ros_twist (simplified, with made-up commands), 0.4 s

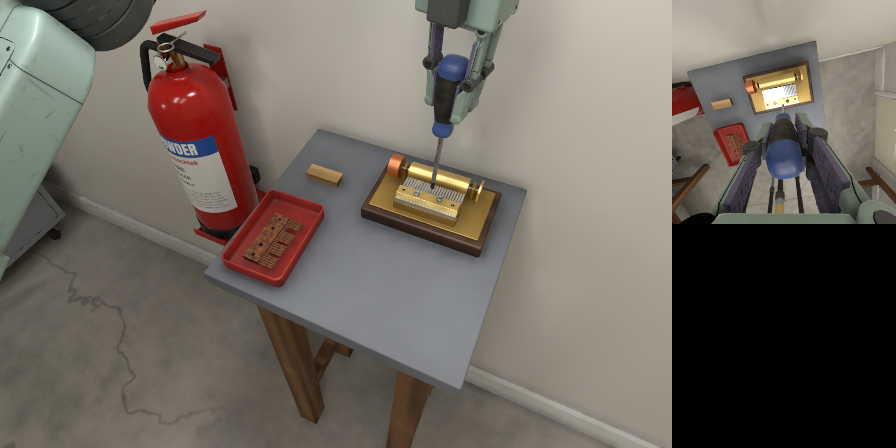R 551 -481 240, 0 0 -100, -58 -82 0, 28. Base. Camera 116 -397 547, 62 8 -78, 7 -100 -5

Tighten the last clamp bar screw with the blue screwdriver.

twist: {linear: {x: -0.004, y: -0.018, z: 0.005}, angular: {x: 0.00, y: 0.00, z: 2.14}}
gripper: {position: 0.000}
cmd_vel: {linear: {x: 0.000, y: 0.000}, angular: {z: 0.000}}
